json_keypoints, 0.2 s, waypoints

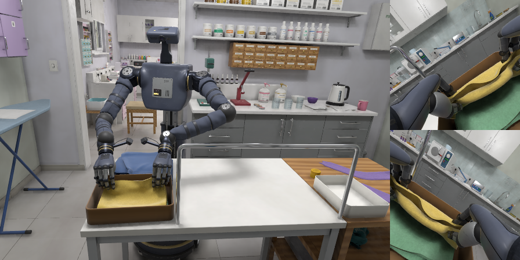R 712 -6 84, 30 25 -92, 85 36 38, 3, tips 16 36 125, 22 54 127, 3 52 125, -12 44 120, -28 49 109. L 658 159 87, 39 -2 -92, -90 -22 -37, 5, tips 15 -31 126, 21 -51 126, 4 -52 126, -12 -45 121, -28 -49 109. Base. Camera 1496 482 614, -93 -19 -31, -21 98 4
{"right": {"points": [675.9, -36.3, 194.7, 702.3, -10.3, 80.0, 721.7, -2.2, 88.6], "thumb": [16.5, 35.8, 125.1], "index": [21.8, 54.4, 126.7], "middle": [2.8, 52.5, 125.1], "ring": [-11.9, 43.5, 119.7], "little": [-28.0, 49.0, 109.4]}, "left": {"points": [611.4, 161.4, 197.6, 646.5, 156.0, 82.3, 669.4, 161.7, 91.8], "thumb": [14.7, -31.2, 125.9], "index": [20.5, -51.2, 125.8], "middle": [3.9, -51.9, 125.7], "ring": [-11.7, -44.9, 120.8], "little": [-27.6, -48.9, 109.2]}, "base": [0.0, 0.0, 0.000]}

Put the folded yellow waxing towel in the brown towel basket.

{"right": {"points": [664.7, -40.0, 178.4, 688.1, -15.2, 62.9, 705.5, -7.9, 69.7], "thumb": [19.4, 69.2, 109.4], "index": [19.2, 33.3, 117.6], "middle": [4.7, 43.9, 121.1], "ring": [-11.8, 43.3, 119.6], "little": [-27.5, 49.8, 109.4]}, "left": {"points": [598.6, 156.8, 179.3, 631.6, 150.8, 63.7, 649.9, 155.4, 70.4], "thumb": [19.0, -70.3, 108.4], "index": [19.1, -30.8, 117.0], "middle": [4.6, -42.1, 121.2], "ring": [-11.3, -42.9, 119.8], "little": [-27.7, -49.6, 109.2]}, "base": [0.0, 0.0, 0.001]}
